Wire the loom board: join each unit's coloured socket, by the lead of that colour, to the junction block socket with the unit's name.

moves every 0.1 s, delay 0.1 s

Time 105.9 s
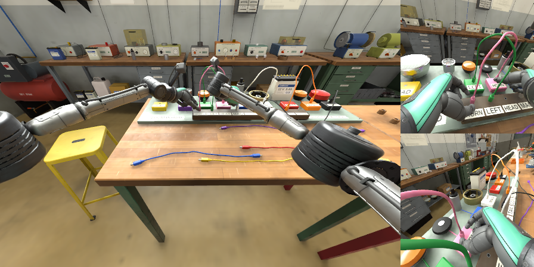C540 R535573398483571568597498526013t515527624i515566625m507543574r490540566l478539559e565551289 L499574382568572510513502401013t515473624i516434625m506456574r490459566l479461560e417542284 E500527

R496487484494494490500t500502500i500499500 L486476496497498510500t500499500i500501500e499478499
R494489482492491488500t500505499i501495499 L485475494496497513500e501474500
R494489479491490487500t500499501i500501501 L483471492496497515500e501472498
R494491475490490486500t500504499i500497499 L480471488496497516500
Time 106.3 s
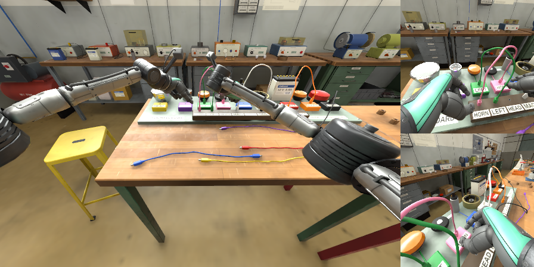C540 R534568393486577563594491532009t515530624i515564625m507543574r490540566l479539559e570549289 L493566381561579510515501401009t515470624i516436625m506456574r490459566l479461560e416534283 E500527

R495490472490490485500t500498501i499502501 L477468485496497516500
R497492469490489486500t500498500 L474472480495497516500
R499492468490489486500e517491497 L473474476495497516500
R502494468490490486500e516490497 L473477473495497516500
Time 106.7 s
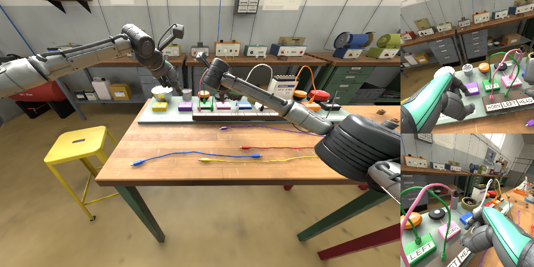C540 R532564380496587548584477549008t515530624i515564625m507543574r490540566l479539559e575546288 L482553374539592507520499402011t515471624i516435625m506456574r490459566l479461560e415524281 E500527

R503495468490490486500e515491496 L473481470495497516500
R504497468490490486500e516493495 L473486468495497516500
R505498467489490486500 L473491466495497516500
R507501467489490486500 L474496465495497516500
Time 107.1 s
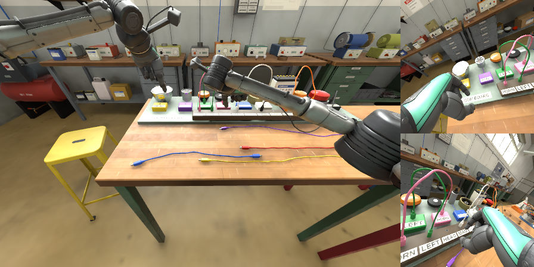C540 R533563368506592538572470563010t515529624i515565626m507543574r490540566l479539559e582543287 L472546364520598503525498403011t515471624i516435625m506456574r490459566l479461560e410517276 E500527

R507500468490490486500 L474499464495497516500
R508503469490490486500 L475503464495497516500e488490486
R509504469490490486500 L476507463495497516500
R510505469490490486500 L477512463495497516500
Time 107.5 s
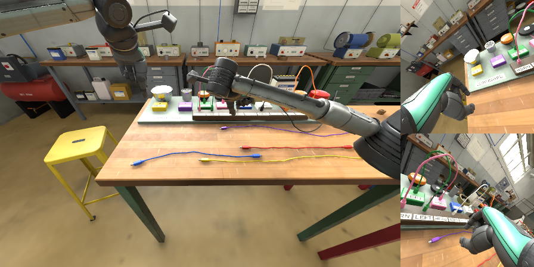C540 R537563352523594525553467578010t515529624i515565626m507543574r490540566l479539559e588541284 L458545348495600497530499405011t515471624i516435625m506456574r490459566l479461560e404513271 E500527

R510507470490490486500e514492493 L478516464495497516500
R510509471489490486500e513485493 L479519466494497516500
R510511471489490486500e513480492 L480523467494497516500
R511514472490490486500e513478491 L482528469495497516500
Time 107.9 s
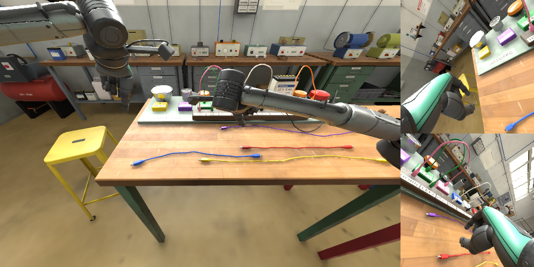C540 R541566340538591516535470589010t515529624i515565626m507543574r490540566l479539559e594538281 L448550333473596490535500406011t515471624i516435625m506456574r490459566l479461560e399512266 E500527

R511516474490490486500e509478492 L484532472495497516500e500495497
R511520477490490486500e506479493 L486535476495497516500e506488499
R510522480489490486500e502480495 L488536481495497516500e511490505
R509524485489490486500e498484498 L490536486495497516500e514501514
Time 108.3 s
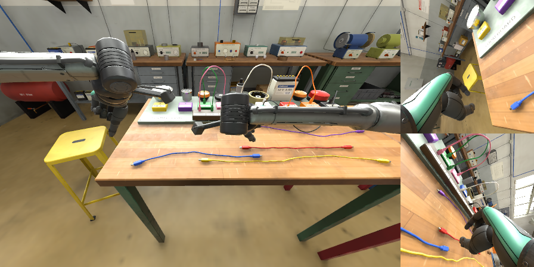C540 R546573329554583511515478596010t515529624i515565626m507543574r490540566l479539559e598529278 L440563321453587483539503408011t515471624i516435625m506456574r490459566l479461560e399511264 E500527

R506523489490490486500e496492501 L493534491495497515500e517506519
R503518494492492489500 L496527495496497512500e517506518
R501513497494494492500 L498519497497498509500
R501506498 L500509498499499505500
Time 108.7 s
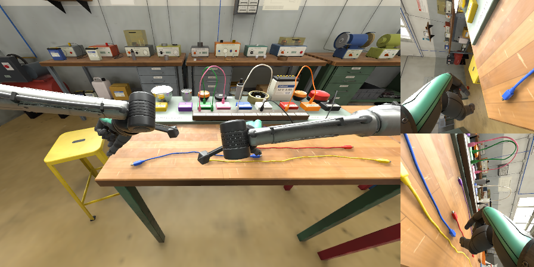C540 R550582324568573508499490599010t515529624i515565626m507543574r490540566l479539559e597525278 L436576317437574476542506409011t515471624i516435625m506456574r490459566l479461560e405512271 E500527

hold
R500499499500500500500 L500500500
R500500500
hold
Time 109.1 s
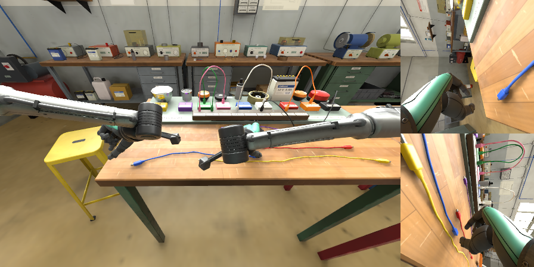C540 R550583323571570508496493600010t515529624i515565626m507543574r490540566l479539559e597525279 L436578317434571474542507410011t515471624i516435625m506456574r490459566l479461560e407513273 E500527

hold
R499505500500499500500
R499510500500498500500
R499514500500497500500
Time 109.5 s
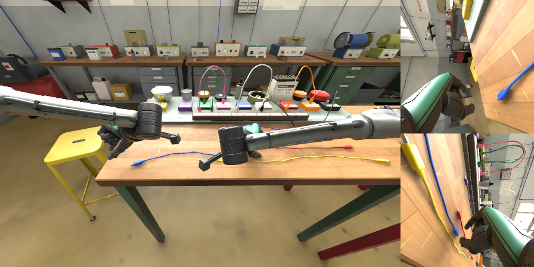C540 R550585324571570508495493600010t515529624i515565626m507543574r490540566l479539559e596526279 L436578317434571474542507410011t515471624i516435625m506456574r490459566l479461560e407513273 E500527

R499514500t500503500i501496500
R499511499t500505500i501494500
R500507500i501493500
Rt501505500i500493500
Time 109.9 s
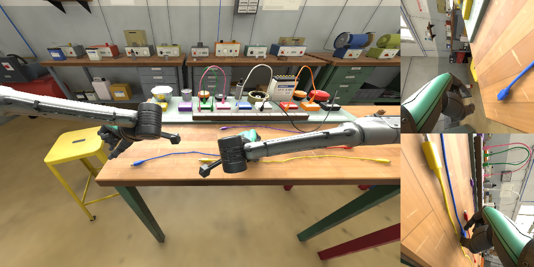C540 R549589324570570510493493599007t514530624i516562626m507543574r490540566l479539559e596528279 L436578317434571474542507410011t515471624i516435625m506456574r490459566l479461560e407513273 E500527

R501503500t502505500i500494500
Rt503505500i501493499
Rt503503500i501496499
Rt504508498i502491497m500500499r500500499l500500499
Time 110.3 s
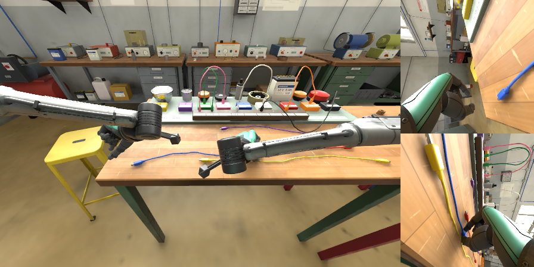C540 R549590324571570510493493599002t512532625i516556626m507543574r490540566l479539559e596529280 L436578317434571474542507410011t515471624i516435625m506456574r490459566l479461560e407513273 E500527

Rt504513497i502487496m500500497r500500497l500500497
Rt504513496i502486495l501500497
R502501500m500500497r500500497
R502496500m500500497r500500497l501501498
